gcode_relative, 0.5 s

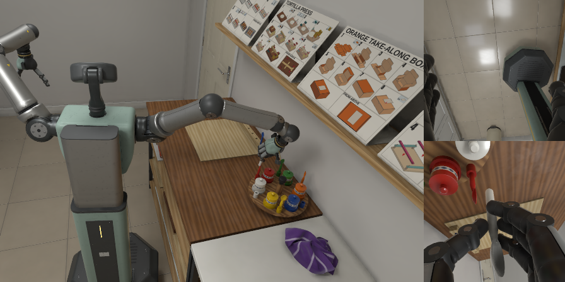R -17 -762 237, 44 18 -88, -9 98 15, 8, tips 0 -16 145, 23 1 146, 0 10 147, -23 5 146. L 490 413 319, 0 0 -100, 0 -100 0, 126, tips 0 76 145, 23 -74 147, 0 -74 147, -23 -74 147. Base. Camera -1092 -252 1104, 80 -18 -58, -14 -98 12

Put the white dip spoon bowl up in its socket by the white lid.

T1 G91 G1 X-75.8 Y20.3 Z-66.7 A0.2 B-0.6 C3.9 S0.0
T1 M100 (thumb) 0.0 2.0 0.1
T1 M100 (ring) 0.0 -1.3 -0.1
T2 G91 G1 X-0.6 Y0.3 Z0.1
